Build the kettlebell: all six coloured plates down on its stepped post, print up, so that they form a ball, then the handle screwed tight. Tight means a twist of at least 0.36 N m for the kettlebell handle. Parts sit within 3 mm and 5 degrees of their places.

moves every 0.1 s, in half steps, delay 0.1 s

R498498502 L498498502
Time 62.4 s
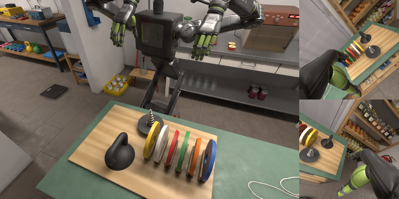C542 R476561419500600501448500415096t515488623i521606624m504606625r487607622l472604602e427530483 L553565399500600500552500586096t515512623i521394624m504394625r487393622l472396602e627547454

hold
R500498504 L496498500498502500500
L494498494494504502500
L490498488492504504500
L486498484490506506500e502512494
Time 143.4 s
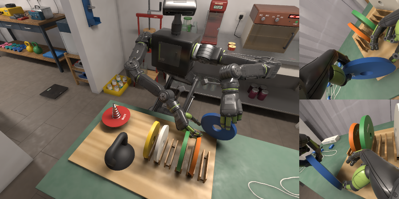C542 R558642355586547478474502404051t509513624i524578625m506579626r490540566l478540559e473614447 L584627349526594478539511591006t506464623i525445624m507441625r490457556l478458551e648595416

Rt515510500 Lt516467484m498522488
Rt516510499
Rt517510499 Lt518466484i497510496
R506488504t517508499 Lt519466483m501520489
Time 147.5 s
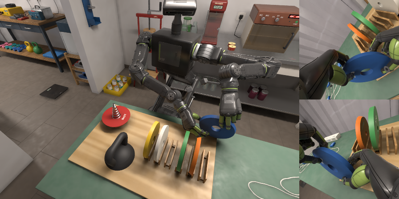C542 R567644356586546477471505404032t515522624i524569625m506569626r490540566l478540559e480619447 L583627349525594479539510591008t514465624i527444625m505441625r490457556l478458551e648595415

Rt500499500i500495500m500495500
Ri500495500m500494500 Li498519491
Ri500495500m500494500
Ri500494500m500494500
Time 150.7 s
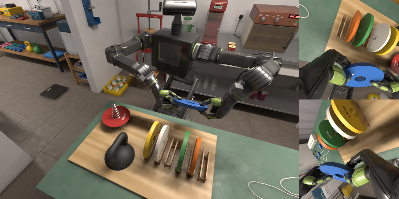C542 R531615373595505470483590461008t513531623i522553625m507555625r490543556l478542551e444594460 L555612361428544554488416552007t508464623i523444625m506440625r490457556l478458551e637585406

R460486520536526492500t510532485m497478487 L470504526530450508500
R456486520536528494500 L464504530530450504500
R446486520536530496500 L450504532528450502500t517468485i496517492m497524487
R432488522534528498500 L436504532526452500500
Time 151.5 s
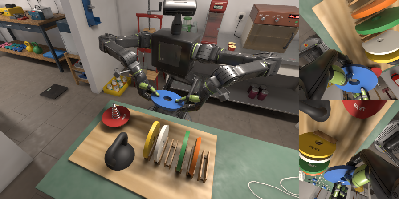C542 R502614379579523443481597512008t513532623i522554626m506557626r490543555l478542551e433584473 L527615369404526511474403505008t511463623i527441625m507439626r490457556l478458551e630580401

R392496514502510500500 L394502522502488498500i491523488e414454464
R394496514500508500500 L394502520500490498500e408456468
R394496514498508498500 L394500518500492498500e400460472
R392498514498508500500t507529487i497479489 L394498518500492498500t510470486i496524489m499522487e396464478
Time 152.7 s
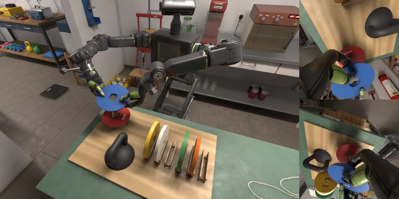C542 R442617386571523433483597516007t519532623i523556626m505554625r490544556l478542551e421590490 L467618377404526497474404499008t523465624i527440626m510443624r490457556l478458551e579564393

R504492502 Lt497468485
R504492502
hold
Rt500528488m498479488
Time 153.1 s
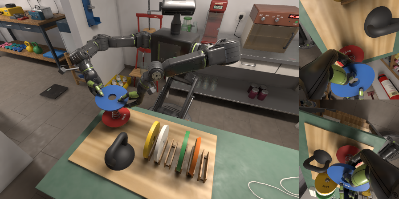C542 R442617386571524433483597516008t518533623i523556626m506555625r490544556l478542551e421590490 L468618377404526496474404499008t522465624i528440626m510443625r490457556l478458551e579564393

R502498500494502498500 L504498500494500498500
R502512494486502496500 L504504494486500494500
R502526492482502494500 L504514492482500492500t497468485i492523489
R502536494484502494500 L504526494484500494500
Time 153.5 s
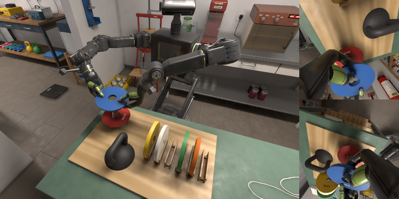C542 R442620384571518432485598510008t517532623i523555626m506554625r490544556l478542551e420595492 L468619375404528495472404505008t522464624i527440626m510442625r490457556l478458551e577563394

R504542496488502496500 L504536498488500496500
R504544498 L504542500
R504542500t499528487m498479487 L504544504t497469485i495523489
R504540500 L504544504
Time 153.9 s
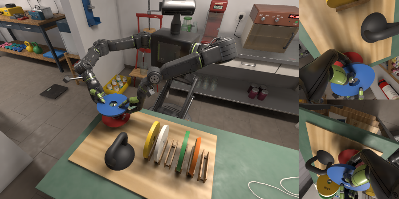C542 R442630383571511431488599503008t517532623i523555626m506554625r490544555l478542551e419602493 L468628374405530493470405512008t520464624i525440626m510442625r490457556l478458551e574564393

R504534500 L504536504
R504524502 L504526504e492522492
R504512502 L504514504e496522492
L504504504
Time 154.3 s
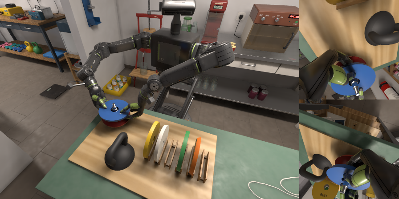C542 R442637383571511430487599503008t516531623i523554626m506554625r490544556l478542551e419605493 L468636374405529493470405512009t521465624i528441625m510442625r490457556l478458551e573568392

Rt501530487i497482491m498480488 Lt496468485i492522490m495518490
hold
Ri498481491
R502494500500502500500i499479490 Lt498470486m498520489
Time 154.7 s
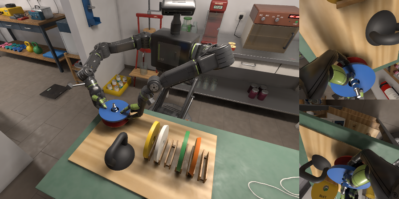C542 R442638383571512431487599504008t515531623i519554625m506554625r490544555l478542551e420605493 L468637374405529493470405512008t517464624i517440625m506441626r490457556l478458551e573568392

hold
Ri498481491m498479487
R504492502t500530487i496484492
Lt497470486i503524489m499520488
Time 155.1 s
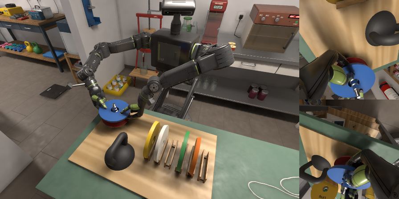C542 R442638383571513431486599504008t515531623i522554625m506554625r490544555l478542551e419604493 L468637374405529493470405512008t517464624i517440625m506441626r490457556l478458551e573568392

Ri498481491
R504492502i499479490
Lt496471486i502524489
R502492502500502500500i497483492
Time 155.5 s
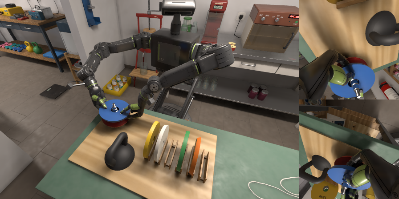C542 R442638383571513431486599504008t514531623i524553625m506554625r490544556l478542551e419605493 L468637374405529493470405512009t517464624i518440625m506441626r490457556l478458551e573568392

Ri496485493m499479486
R502496500500500500500t501528490i496487495m499481488 L504498504t498474489i498520491m499519489
R504500500t500513496i498494498m500491495 Lt497487496i499509497m499509496
R508504500500500498500t500499500i499500500m501500500 Lt500501500i499500500m501500500
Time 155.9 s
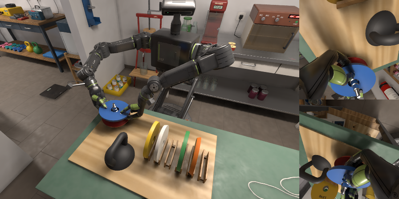C542 R442638383571513431486599503008t514531624i525553626m505554626r490544556l478542551e419605493 L468637374405529493470405512009t516464624i523440626m504441626r490457556l478458551e573568392

Rt500497500i500502500m500502500 Lt501502500i499499500m502498500
R508506498i500502499m499503499 L500498502
R508506498500500498500 Lt500501500i499502499
Rt500501500 Lm501501499
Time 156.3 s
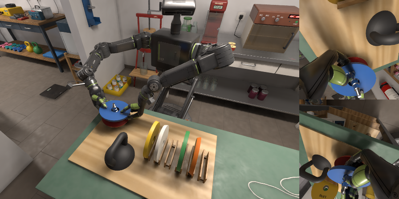C542 R442637383571512430486599503014t514528624i525557626m506557627r490544556l478542551e420605493 L468637375405530493469406512015t517466624i523435626m506438627r490457556l478458551e573568392

R504510504502500498500t500503500m500500499 L508500500i499504499m501502499
R496514512 L518502502m501502498e518508494
R490516518 L526504500i500505499m500502498e526512492
R486520522m500499498 L530508500e528512492
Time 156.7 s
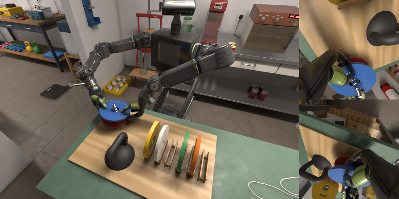C542 R441638384571512430487599503013t514530624i525557625m506559627r490544556l478542551e419605494 L470637375405530493469406512014t517466624i522437626m507437627r490457556l478458551e575569391

R488522524i499498500m500497497 L532512504i500503499m499503497e526512492
R488524526m500498497 L532514504e528516490
R486524526 L532514504e528520490
R484522526 L530506504t499500500i501503499m500503499r500503510l501503509e530518492
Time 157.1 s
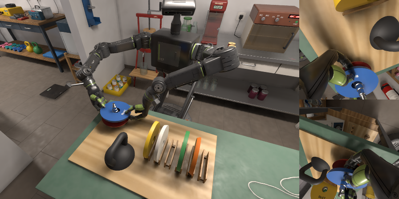C542 R438640387571511430487599503011t514530624i525557626m506556625r490544556l478542551e418607497 L475640375405530493469406512014t517466624i522438625m506437626r490457556l478458551e581572389

R484502530i500498499 L534488508t499495499i501503500m500505499r500503509l501502507
R484470536i500500499m499496498 L540466512i501502499r500501504l500501504
R488434540i500501500m499491497 L538434518t499502501i501499501m500499501r500500501l500500501
R498410542500498502500t501501500i500505500m500502500r500498503l501498502 L532404524498500498500t499504501i501498501r500500502l500500502
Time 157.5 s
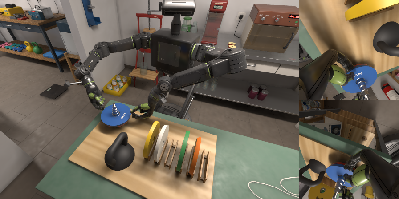C542 R433638394571511430487599503011t514531624i524555625m506557624r490544556l478542551e416605504 L483636377405530493469406512006t516463623i523442624m506442624r490460564l479461558e591570390

R516404534490492510500t501502500m501504501l500499502 L528390512494500486500
R536418524478484522500t501502501r500498506l500498505 L528390492492500470500m500499500
R550448508468476530500i500502501r500499504l500500504 L526404474490502456500e470438532
R556476496462472536500l501500502 L522424462488502448500
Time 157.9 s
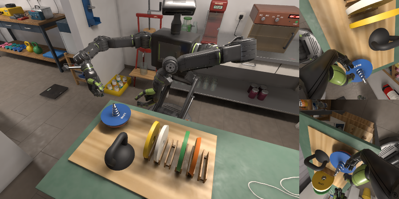C542 R438619400575512435477597491013t515532624i524560625m506560625r490541561l478540555e414599510 L489613377410543491456412516012t515467624i524440626m506440625r490460566l479461560e592558396

R560496490460470538500i499500500r500500502l501500502 L518444452486502446500
R562502486458470538500r500500502l500500502e500510500 L516454448486500446500
R562506484458470538500r500500502 L516466448486500446500
R562506486458472538500r500500502l500500501 L516476450484500446500
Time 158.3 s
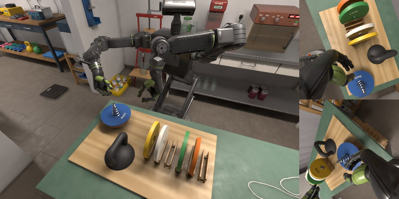C542 R451618398584517449457579455013t515533625i523560625m506560625r490541564l478540558e415601510 L494603367434574487426437523012t515467624i524440626m506440625r490460566l479461560e576550402

R564508486458472538500 L514486450484502446500
R564506486458470540500 L514496448484502444500e404524514
R564506486460470538500r500499501l501499501 L514510448484500444500e406538510
R564506484460472538500 L514522448484500446500e408546512
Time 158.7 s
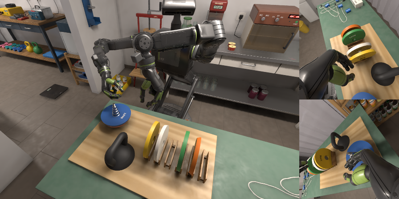C542 R465621395588528462453546425012t515533625i523560625m506560625r490541565l478540559e416606506 L499602356468592479408475530012t515467624i524440626m506440625r490460566l479461560e557554405

R564506486460472538500 L514526450484500448500e414554514
R560508488462474536500 L514528454486500450500e422570508
R550506490468478528500 L512524464488502458500e440568502
R536502492478484520500 L510520474490502470500e458556500
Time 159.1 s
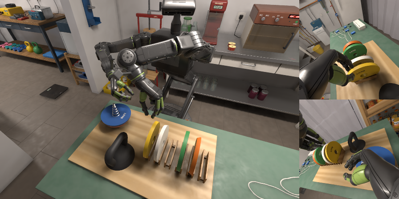C542 R478623392586542470463509408013t515533625i523560625m506560625r490540566l479539560e418609500 L503608345504596471406513531012t515467624i524440626m506440625r490460566l479461560e541567406

R520500496488492512500 L506512486494500484500e476536502
R510498500494498504500
hold
hold
